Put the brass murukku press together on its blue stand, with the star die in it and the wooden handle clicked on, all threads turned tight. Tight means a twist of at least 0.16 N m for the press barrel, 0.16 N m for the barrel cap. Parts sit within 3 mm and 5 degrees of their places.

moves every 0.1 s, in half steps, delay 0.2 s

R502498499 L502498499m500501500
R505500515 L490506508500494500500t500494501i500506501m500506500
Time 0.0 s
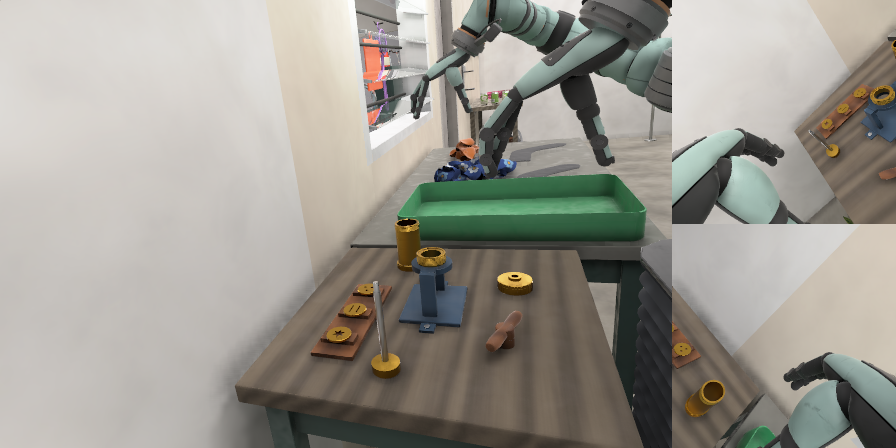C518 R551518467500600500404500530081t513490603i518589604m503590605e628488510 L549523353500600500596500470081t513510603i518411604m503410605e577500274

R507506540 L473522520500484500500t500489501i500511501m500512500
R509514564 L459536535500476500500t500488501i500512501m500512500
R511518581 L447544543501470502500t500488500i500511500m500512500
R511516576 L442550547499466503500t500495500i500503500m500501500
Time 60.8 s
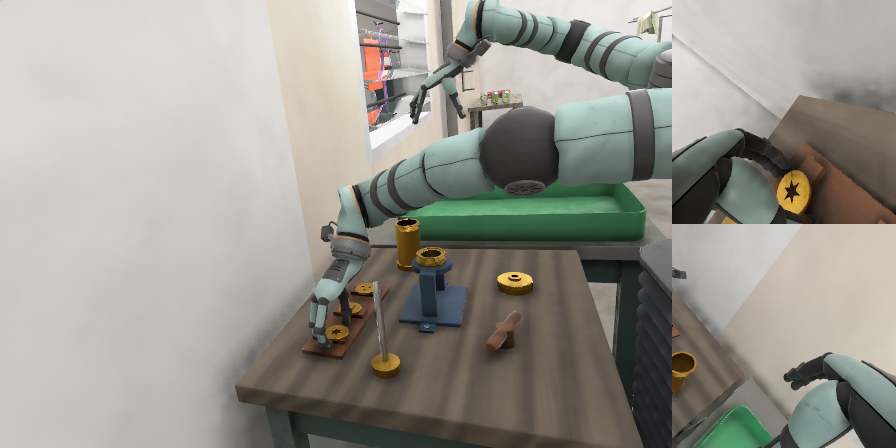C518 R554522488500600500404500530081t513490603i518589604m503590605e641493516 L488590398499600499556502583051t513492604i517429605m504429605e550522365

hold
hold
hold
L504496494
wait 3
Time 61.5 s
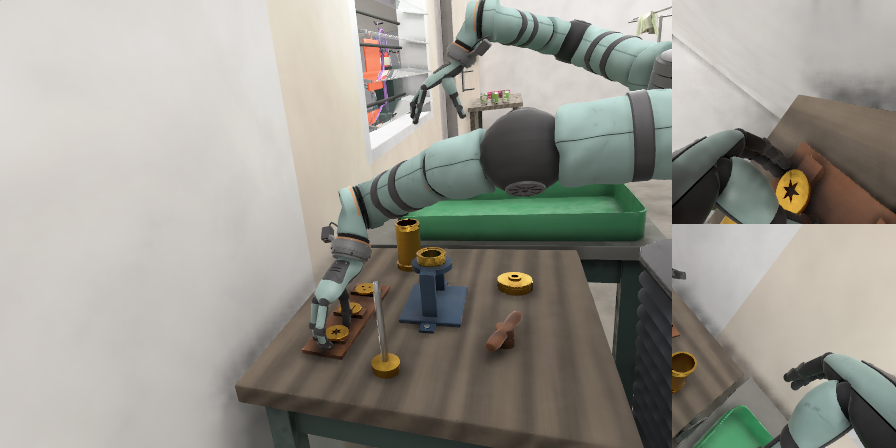C518 R554522488500600500404500530081t513490603i518589604m503590605e641493516 L488590398499600499556502583051t513492604i517429605m504429605e550522365

Lt500495500i500505500m500505500
hold
Lt500495500i500505500m500505500
Lt500496500i500505500m500505500
Lt500496500i500505500m500505500
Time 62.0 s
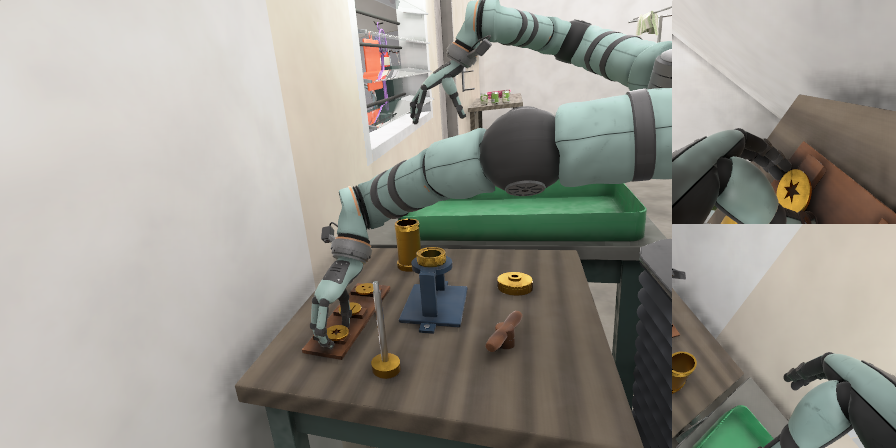C518 R554522488500600500404500530081t513490603i518589604m503590605e641493516 L488590398499600499556502583043t513489604i517433605m504433605e550522365

Lt500496500i500505500m500505500
Lt500501500i501500500m500505500
Lt500499500i500501500m499500500
Lt500495500i500503500m500500499
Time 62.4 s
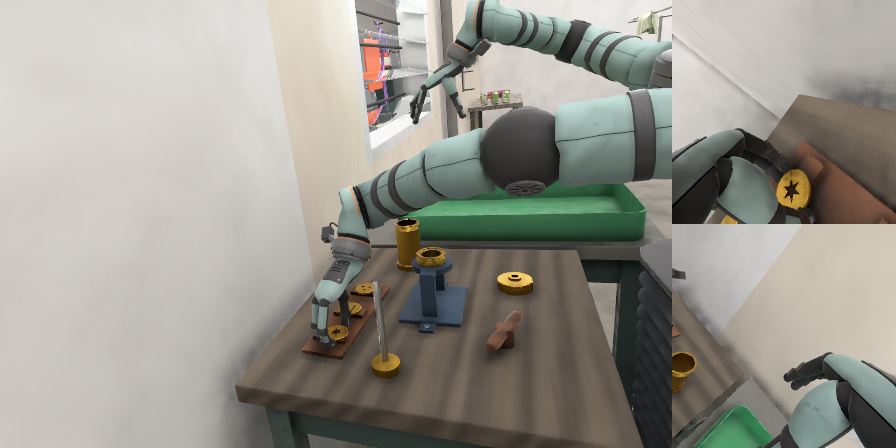C518 R554522488500600500404500530081t513490603i518589604m503590605e641493516 L488590398499600499556502583037t513486604i517437605m504438605e550522365

L503496497m500499500
L503492497m500501500
L503488497m500502500
L503484497t500496499
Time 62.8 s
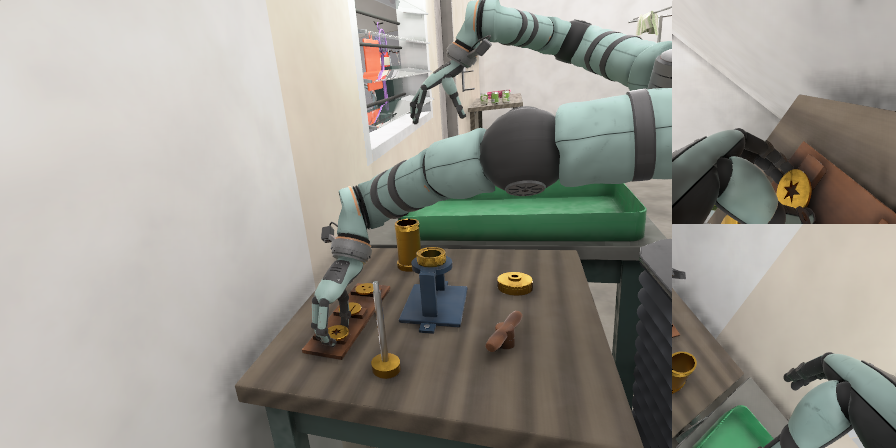C518 R554522488500600500404500530081t513490603i518589604m503590605e641493516 L488590398499600499556502583036t513486605i518437606m503437605e550522365

L503478497
L503480497
hold
hold
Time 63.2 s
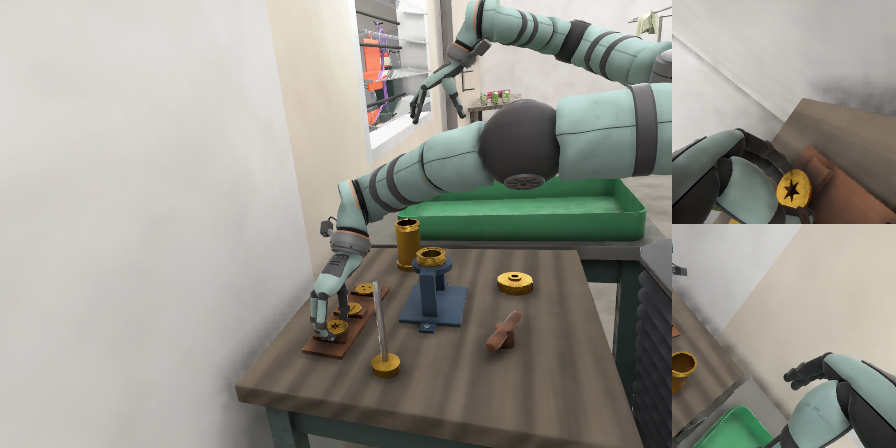C518 R554522488500600500404500530081t513490603i518589604m503590605e641493516 L488587398499600499556502583036t513486604i518437606m503438605e550520364

Li500504499
hold
L503482497t500495499e503492508
L503460497
L503434497
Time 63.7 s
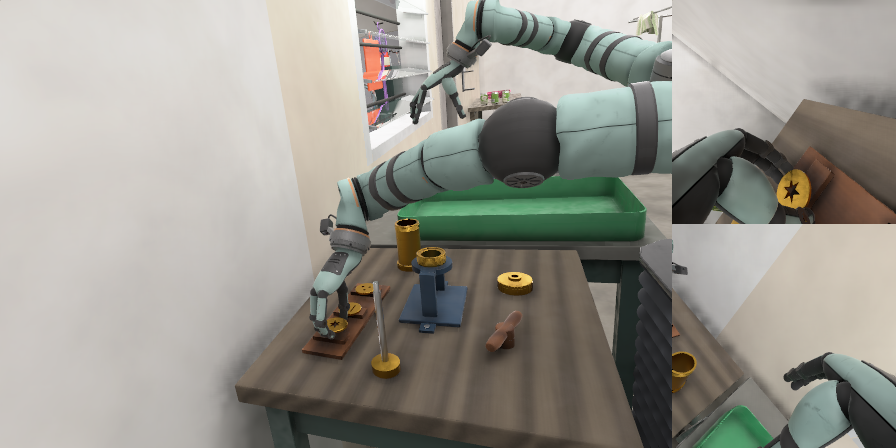C518 R554522488500600500404500530081t513490603i518589604m503590605e641493516 L488587398499600499556502583036t513486604i518438605m503438605e550519364

L503412495t500494500
L513404500500506500500
L528408507500512500500
L545430514500520500500
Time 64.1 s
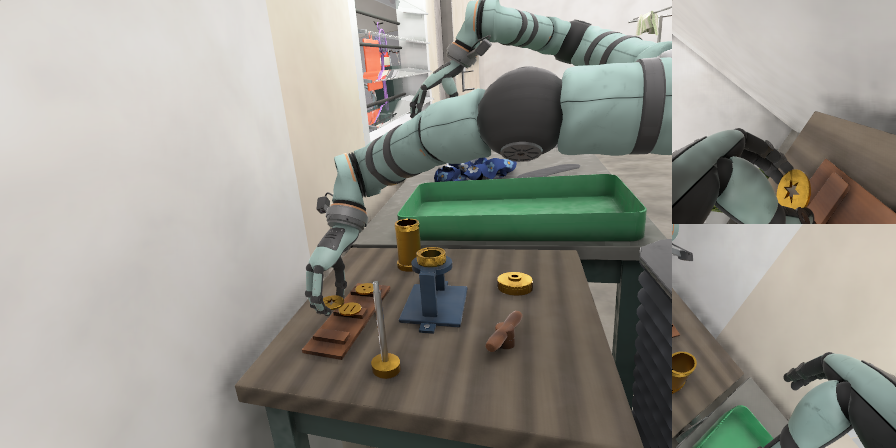C518 R554522488500600500404500530081t513490603i518589604m503590605e641493516 L488574398499600499556502583036t513486604i518438605m503438605e549510362

L560462522499530498500
L568486527499534498500
L569496529499534498500
L568498527501534497500e506474494
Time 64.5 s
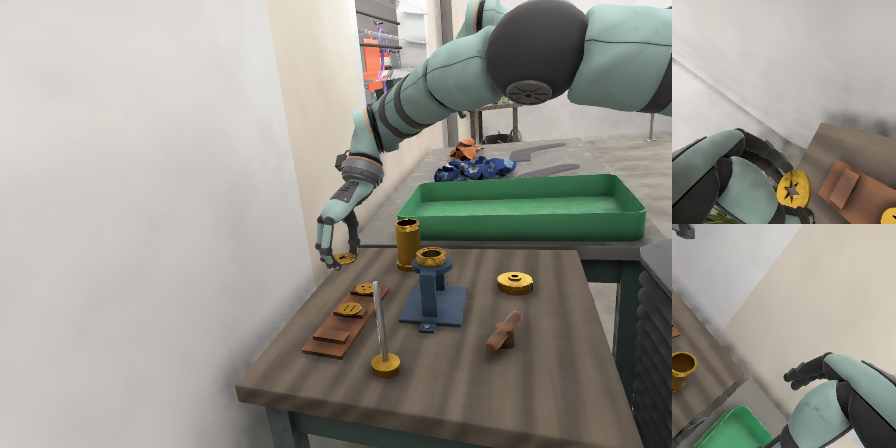C518 R554522488500600500404500530081t513490603i518589604m503590605e641493516 L497560401498600499568502573035t513486605i518438605m503438605e550496356

L570498527501534497500e506478494
L568496527500534500500e503488497
L568496527500534500500
L568500527499534498500
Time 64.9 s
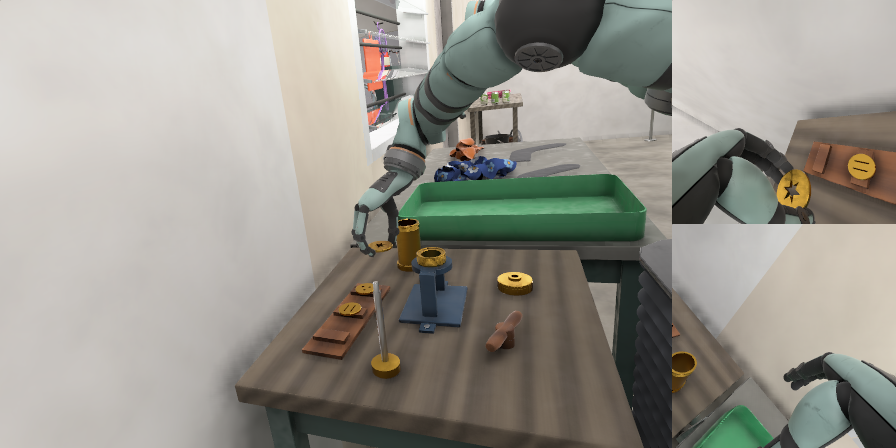C518 R554523488500600500404500530081t513490603i518589604m503590605e641493516 L512560408499600499585502553035t513486605i518438605m503438605e551489353

L566502526501534497500
L556514521502528499500
L538528512500518500500
L521528506499510498500
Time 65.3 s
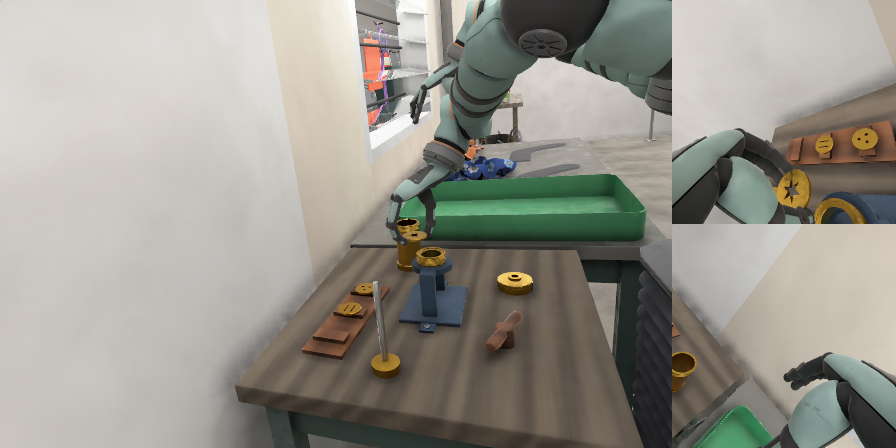C518 R554522488500600500404500530081t513490603i518589604m503590605e641493516 L526560415498600499596502529035t513486605i518438605m503438605e552487352

hold
L501500497
hold
hold
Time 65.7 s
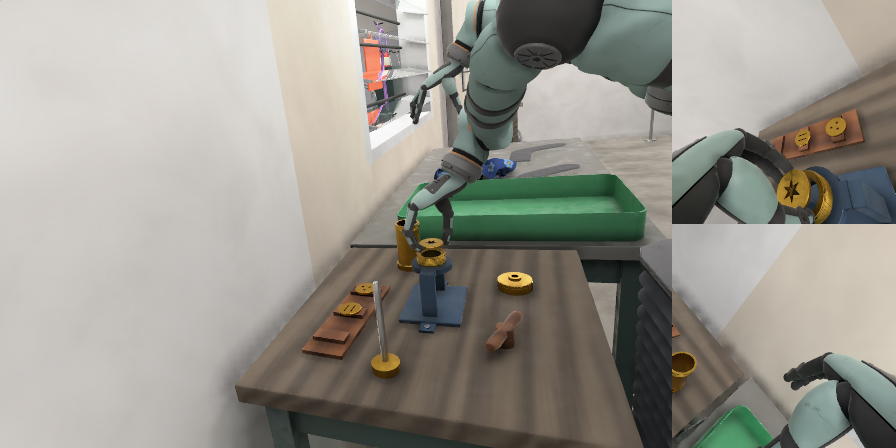C518 R554523488500600500404500530081t513490603i518589604m503590605e641493516 L532565417499600499598501520035t513486605i518438605m503438605e552489354

hold
hold
L499498498
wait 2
L501496497
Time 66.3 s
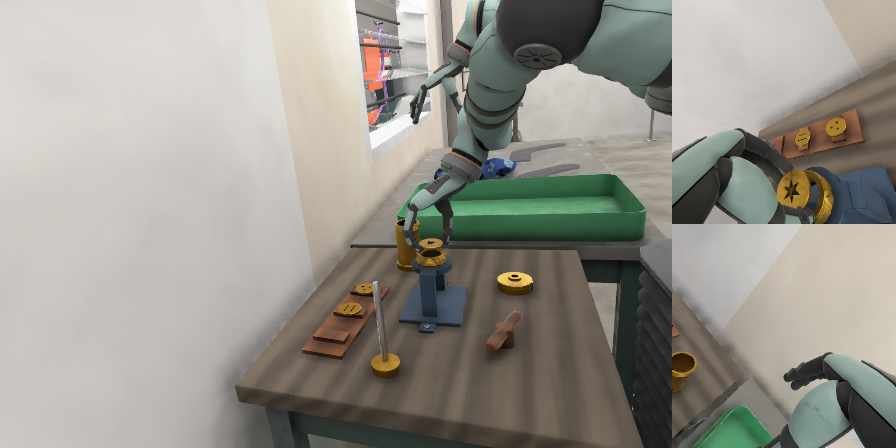C518 R554522488500600500404500530081t513490603i518589604m503590605e641493516 L531565417499600500598501520035t513486605i518438605m503438605e552489354

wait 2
L499500498
L499504498
L501506497
L501506497
hold
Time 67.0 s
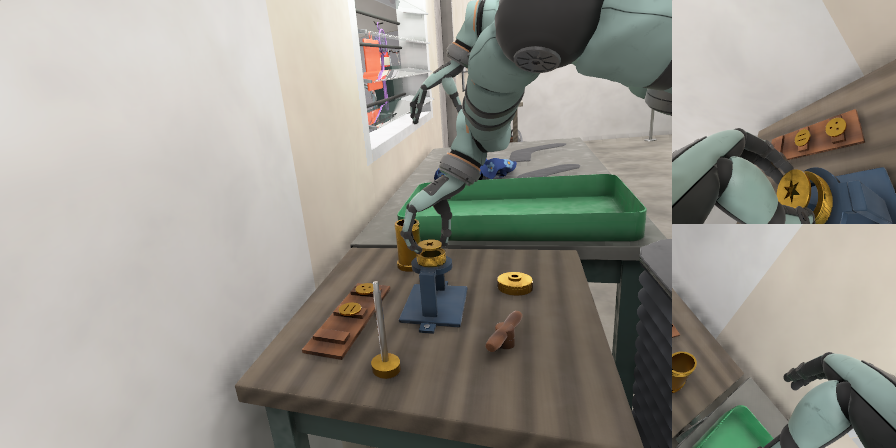C518 R554522488500600500404500530081t513490603i518589604m503590605e641493516 L531566417499600500598501520035t513486605i518438605m503438605e551490354

L502498499
hold
hold
L503498497
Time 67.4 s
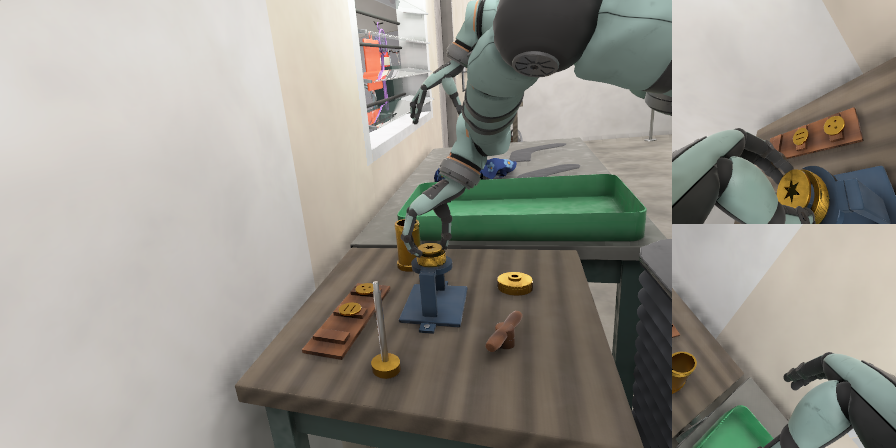C518 R554522488500600500404500530081t513490603i518589604m503590605e641493516 L531567417499600500598501520036t513486605i518438605m503438605e551491354

hold
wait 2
Lt501497500i500502500
Lt500499500i500501500m500500501
Lt500501500i500499500m500499500
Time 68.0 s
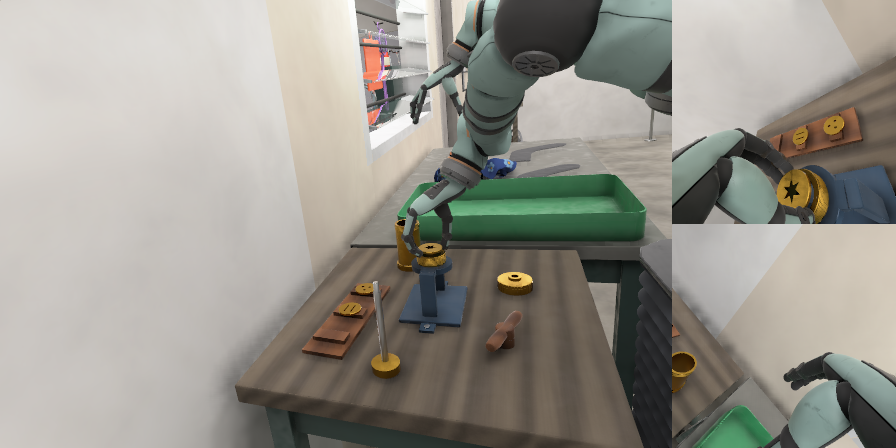C518 R554522488500600500404500530081t513490603i518589604m503590605e641493516 L531567417499600500598501520036t513486605i518438605m503438605e551491354

Lt500502500i500498500m500498500
Lt500502500i500497500m500497500
Lt500503500i500497500m500496500
Lt500503500i500496500m500494500
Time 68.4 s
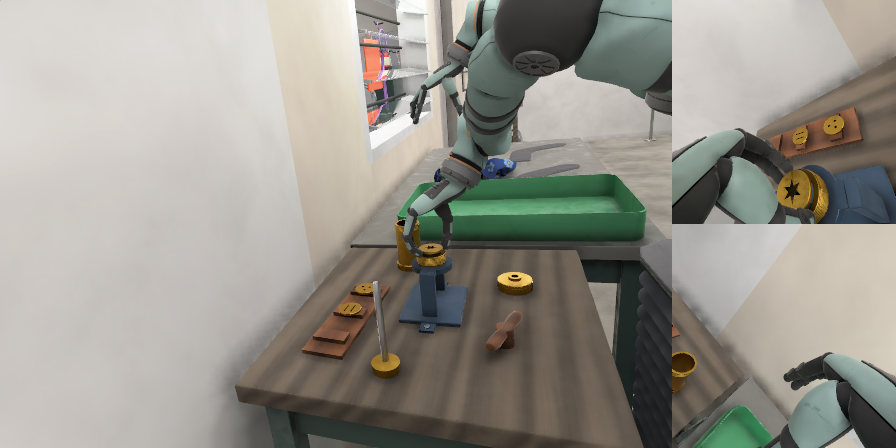C518 R554522488500600500404500530081t513490603i518589604m503590605e641493516 L531567417499600500598501520038t513487605i518436605m503437605e551491354

Lm500496500
Lt500501500
hold
L501484497
L501462497
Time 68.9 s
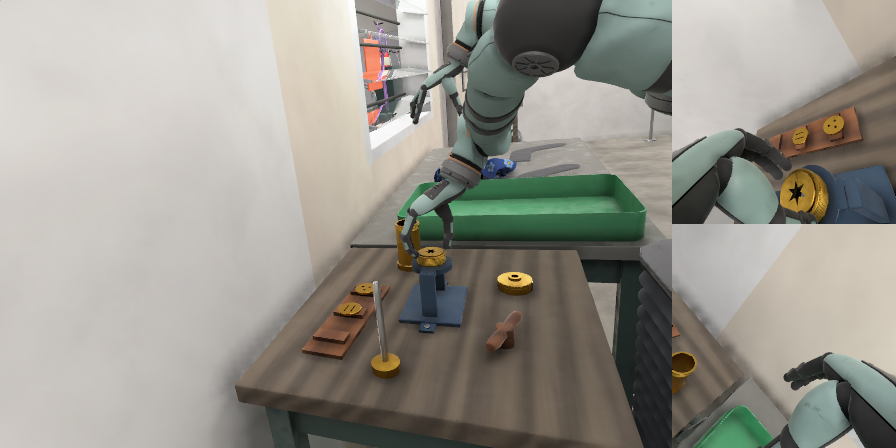C518 R554522488500600500404500530081t513490603i518589604m503590605e641493516 L531568417499600500598501520046t513490605i518432605m503432605e551491354

L501446497
L501440497
L501452497
L501476497
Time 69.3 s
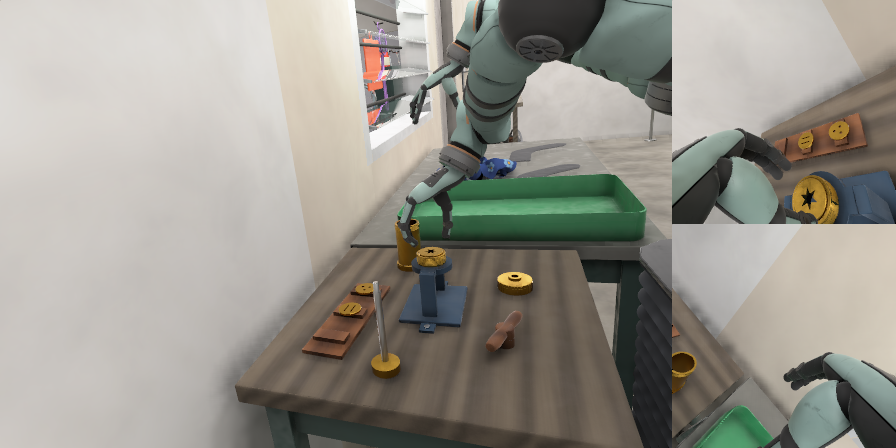C518 R554522488500600500404500530081t513490603i518589604m503590605e641493516 L531561417499600500598501520046t512490605i518432605m503432605e552487353

L501492497
hold
hold
L501498527500516500500t500505500i500494500m500494500
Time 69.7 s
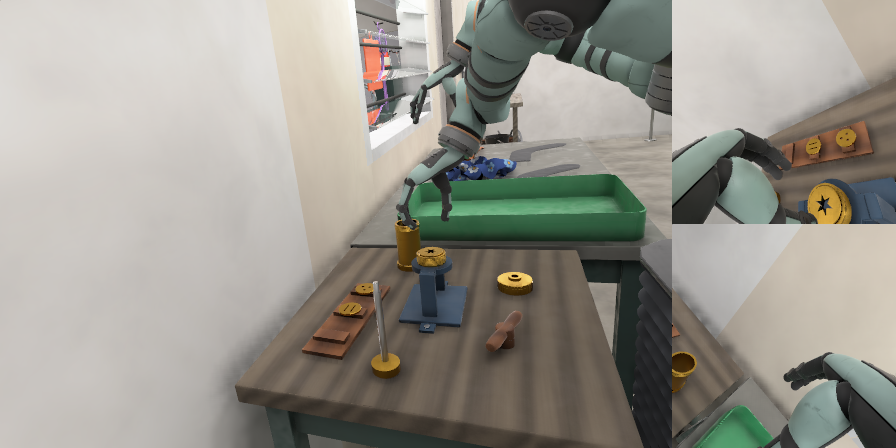C518 R554522488500600500404500530081t513490603i518589604m503590605e641493516 L531555417499600500598501520046t512490605i518432605m503432605e554483352

L497498560500534500500t500508500i500491500m500491500
L495500584502548499500
L494502595502556499500
L494502599502558499500
